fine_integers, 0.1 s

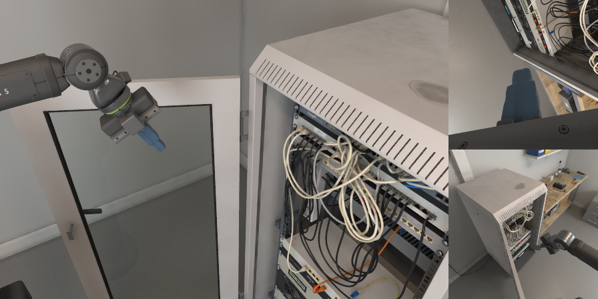R 44 483 1226, 12 47 -87, 17 86 49, 0. Camera 669 278 1685, -69 41 -59, 52 85 -2
4357,48317,122601,2948,29522,7624,0

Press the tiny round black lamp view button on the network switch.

7040,53035,121075,3205,28330,10164,48
